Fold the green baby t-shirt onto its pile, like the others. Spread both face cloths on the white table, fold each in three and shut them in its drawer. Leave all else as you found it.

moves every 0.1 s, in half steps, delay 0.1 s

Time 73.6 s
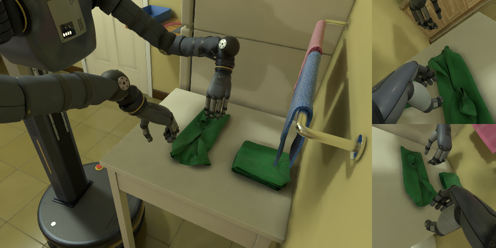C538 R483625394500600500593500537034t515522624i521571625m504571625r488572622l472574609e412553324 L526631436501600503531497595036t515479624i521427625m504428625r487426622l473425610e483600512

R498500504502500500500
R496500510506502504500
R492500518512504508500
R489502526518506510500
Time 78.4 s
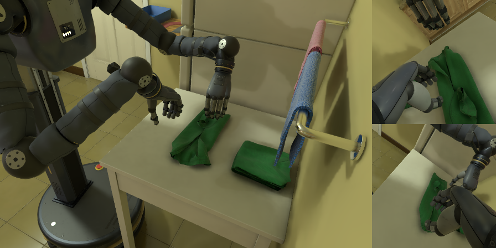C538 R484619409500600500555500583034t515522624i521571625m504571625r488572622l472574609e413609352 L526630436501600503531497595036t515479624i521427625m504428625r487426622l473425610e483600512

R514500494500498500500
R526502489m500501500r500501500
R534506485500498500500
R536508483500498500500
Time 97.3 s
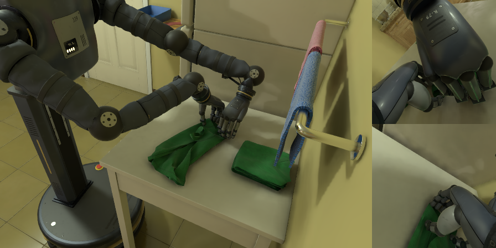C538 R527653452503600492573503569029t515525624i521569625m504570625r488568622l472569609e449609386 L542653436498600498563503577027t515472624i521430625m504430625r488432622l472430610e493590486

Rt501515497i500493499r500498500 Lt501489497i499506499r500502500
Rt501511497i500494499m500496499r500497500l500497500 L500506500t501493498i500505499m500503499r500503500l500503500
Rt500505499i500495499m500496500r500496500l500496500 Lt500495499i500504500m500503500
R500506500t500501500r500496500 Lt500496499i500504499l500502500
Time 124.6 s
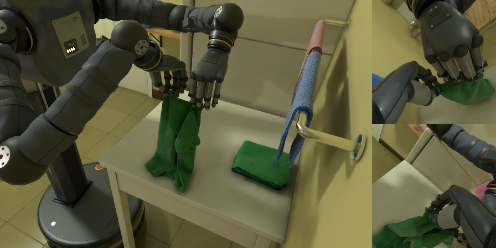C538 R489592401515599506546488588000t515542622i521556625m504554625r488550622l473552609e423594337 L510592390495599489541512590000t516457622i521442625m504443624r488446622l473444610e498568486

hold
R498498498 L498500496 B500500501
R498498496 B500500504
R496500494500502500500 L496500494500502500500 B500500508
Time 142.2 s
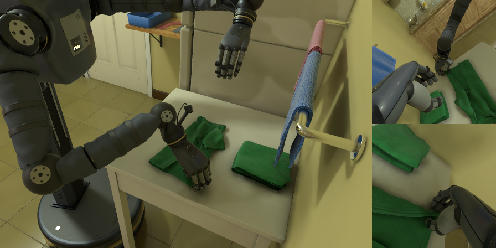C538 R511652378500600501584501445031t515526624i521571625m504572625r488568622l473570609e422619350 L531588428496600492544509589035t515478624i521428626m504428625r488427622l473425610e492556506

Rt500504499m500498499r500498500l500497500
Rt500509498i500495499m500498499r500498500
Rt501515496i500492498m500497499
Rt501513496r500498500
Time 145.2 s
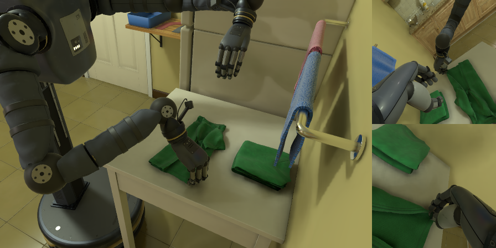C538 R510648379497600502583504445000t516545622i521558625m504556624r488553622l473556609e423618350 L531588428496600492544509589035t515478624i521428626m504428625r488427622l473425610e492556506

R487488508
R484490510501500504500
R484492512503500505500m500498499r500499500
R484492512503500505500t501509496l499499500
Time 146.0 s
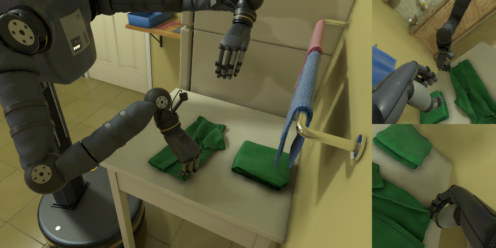C538 R503645383491599505583510445000t516546622i522558626m504556624r488552622l472554609e423619350 L531588428496600492544509589035t515478624i521428626m504428625r488427622l473425610e492556506

R486508510503500505500m501498499
R487510508
R489512506501500504500
R489514506501500504500
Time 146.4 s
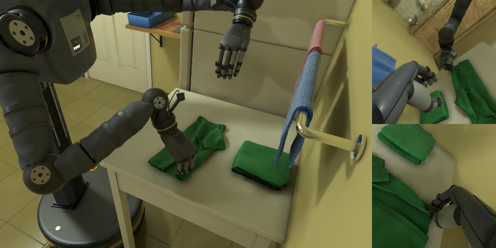C538 R499647385488599507583514445000t516546622i522558626m504556624r488552622l472554609e421620351 L531588428496600492544509589035t515478624i521428626m504428625r488427622l473425610e492556506

R491516505503500505500
R495518503
R500514502502500502500e498498498
hold
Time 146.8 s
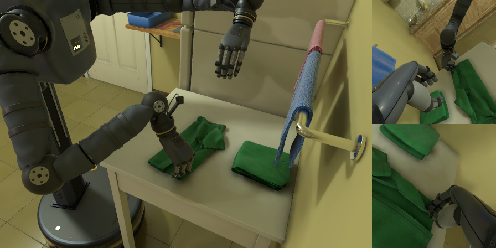C538 R498651386485598509582517446000t516546622i522558626m504556624r488552622l472554609e420620351 L531588428496600492544509589035t515478624i521428626m504428625r488427622l473425610e492556506

hold
hold
R496500497
hold
R495500495
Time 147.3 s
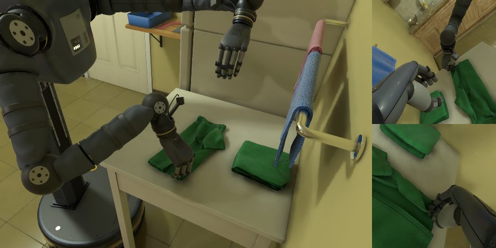C538 R498651386485598509582517446000t516546622i522558626m504556624r488552622l472554609e420620350 L531588428496600492544509589035t515478624i521428626m504428625r488427622l473425610e492556506

R495502495
R494502497
R496502497t501508497
Rt501507497i499491497m500498500
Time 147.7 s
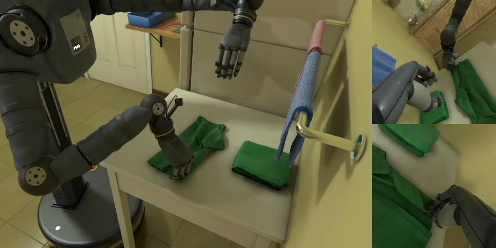C538 R497651385485598509582517446000t516546622i522558626m504556624r488552622l472554609e419620349 L531588428496600492544509589035t515478624i521428626m504428625r488427622l473425610e492556506

R498500500502500500500i499492497
Rt500503499i499493498m500499500r500501500l500501500
Rt499495501i499498499m500502500r500505500l500505500
R498500500502500502500t499490502i499501500m500504501r500507500l500506500
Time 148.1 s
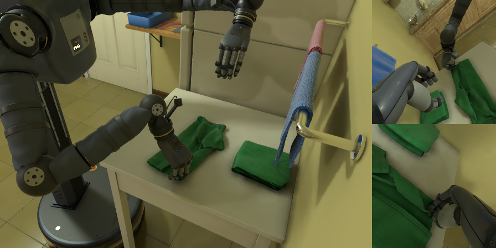C538 R496651385485598510582518446000t516545622i521558626m504555624r488553622l472555609e418620349 L531588428496600492544509589035t515478624i521428626m504428625r488427622l473425610e492556506

R498500502t499487502i500503500m500505501r500508500l501506500
Rm500504501l500505500
R498498502502500502500t500494501i500504500m500503500r500504500l500505500
R496498501i500502500
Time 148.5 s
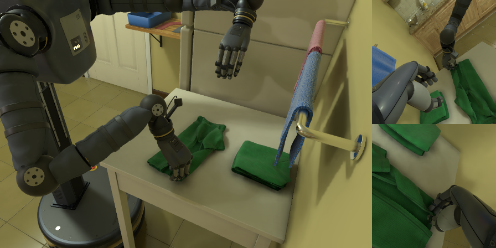C538 R496652385484598511582519446011t515534624i521560625m504560625r488561622l473561609e418620349 L531588428496600492544509589035t515478624i521428626m504428625r488427622l473425610e492556506

R495500503502500502500
R491500505502500502500
R489496506502500502500
R489494506501500504500
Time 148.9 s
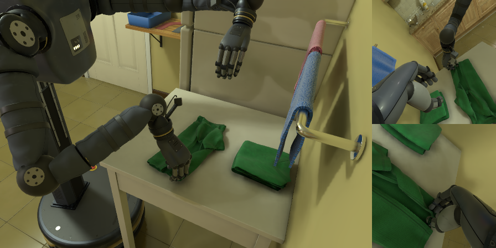C538 R494651386482598512582522446016t515531625i521562625m504562625r488563622l472565609e418620349 L531588428496600492544509589035t515478624i521428626m504428625r488427622l473425610e492556506

R491492509t500499500i500502500m500502500r500502500l500501500
R495484507498500498500
R497474508495500493500t500497500i500503500m500504500r500503500l500503500
R499462508494500489500
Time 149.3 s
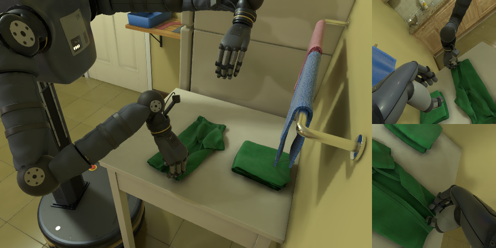C538 R493648388482598512582521446018t515530625i521564625m504563625r488564622l473566609e419620349 L531588428496600492544509589035t515478624i521428626m504428625r488427622l473425610e492556506

R500454510494500489500t500497500i500503500m500503500r500503500l500503500
R502460512494500489500t500497500i500503500m500502500r500503500l500503500
R504472513493500491500t500497500i500503500m500503500r500503500l500503500
R510484516495498493500
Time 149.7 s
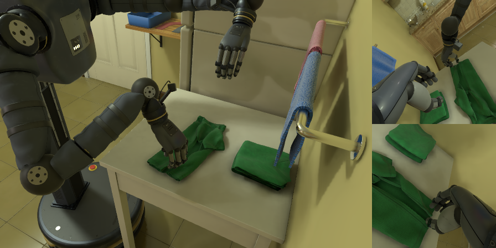C538 R493641389490599507583513445024t514527625i521566625m504567625r488567622l473569609e421619350 L530588428496600492544509589035t515478624i521428626m504428625r488427622l473425610e492556506

R515492519497496495500t501498500i500502500m500502500r500502500l500502500
R523494520
R529494523498498498500t500498500i500502500m500502500r500502500l500502500
R534496528499496496500
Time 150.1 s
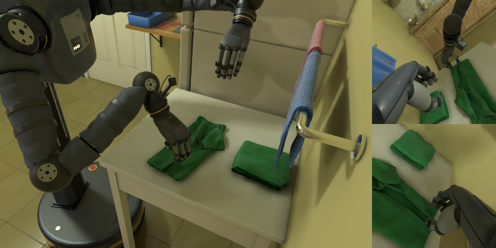C538 R498638394493600504584508447029t515525625i521569625m504569625r488570622l473572609e427620354 L530588428496600492544509589035t515478624i521428626m504428625r488427622l473425610e492556506

R538496530499496496500t500498500i500502500l500502500
R542496531498498498500i500501500m500501500r500501500
R544498531498498498500t500498500i500501500m500501500r500501500
R546498531499496496500i500501500r500501500l500501500
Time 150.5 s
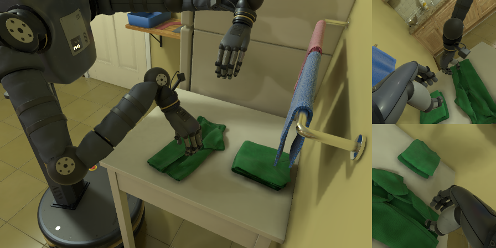C538 R506637400495600503586505448033t515523625i521571625m504571625r487571622l473574609e435620361 L530588428496600492544509589035t515478624i521428626m504428625r488427622l473425610e492556506

R548498532t500498500m500501500r500502500l500501500e540490527
R550498532498498498500i500501500m500501500r500501500
R549498534499498496500i500501500m500502500r500501500l500501500
R547498534499498496500r500501500
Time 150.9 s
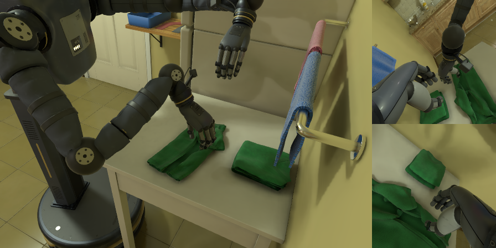C538 R516637406497600502587504450036t515521625i521572625m504572625r487573622l473574609e442618365 L530588428496600492544509589035t515478624i521428626m504428625r488427622l473425610e492557506

R546498531498498498500t500499500i500501500l500502500
R544498529498498498500
R542500529t500499500i500501500m500501500r500501500
R542500527498498498500t500499500
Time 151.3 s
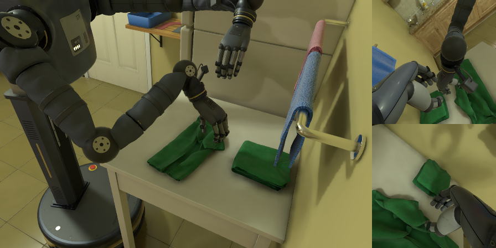C538 R527637414499600500588501452038t515521625i521573626m504573625r487574622l473576609e451615375 L531588428496600492544509589035t515478624i521428626m504428625r488427622l473425610e492556506

R537498524
R520498515
R505500505500500498500
hold
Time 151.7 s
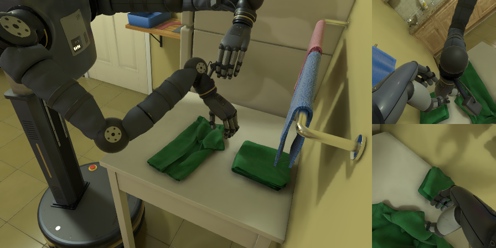C538 R534637418499600500588500452039t515520625i521574626m504574625r487575622l473577609e454613379 L531588428496600492544509589035t515478624i521428626m504428625r488427622l473425610e492556506

hold
R502506502
R505512507502500502500
R506518511
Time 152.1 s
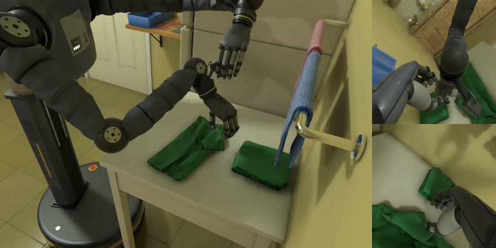C538 R534638418500600500588500452039t515520625i521574626m504574625r487575622l473577609e454614380 L531588428496600492544509589035t515478624i521428626m504428625r488427622l473425610e492556506

R506520511504500503500
R505524509503500505500
R503526507503500505500
R501528504
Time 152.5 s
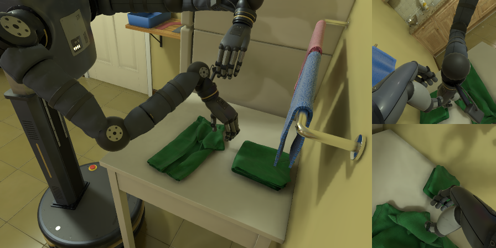C538 R535642421497600502588503452039t515520625i521574626m504574625r487575622l473577609e454614382 L531588428496600492544509589035t515478624i521428626m504428625r488427622l473425610e492556506

R500528500
R500526500
R500524500
R500522502
